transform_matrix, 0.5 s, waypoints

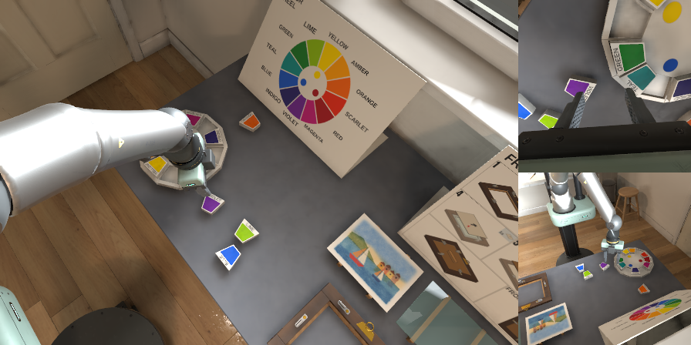R 578 121 61, 13 -10 -99, 58 81 0, 58. Camera 457 -178 771, 29 30 -91, 76 -65 3
matrix: -0.804 0.581 0.128 0.578 0.573 0.814 -0.097 0.121 -0.160 -0.004 -0.987 0.061; gripper: 0.058

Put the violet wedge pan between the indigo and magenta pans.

matrix: -0.409 0.901 0.142 0.561 0.859 0.433 -0.274 0.084 -0.309 0.010 -0.951 0.051
